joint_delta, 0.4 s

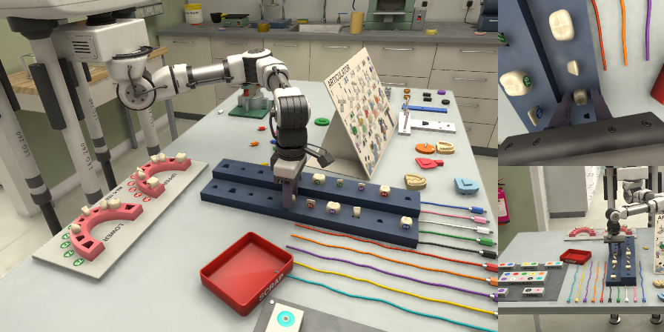R joints -37 95 90 101 -95 -89 117, 736 -120 41, 0 1 -100, -2 -100 -1, 35. Torso joints 617. Base. Camera 904 -759 531, -34 79 -52, 93 37 -5

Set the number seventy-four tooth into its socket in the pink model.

R500500500500500500500465
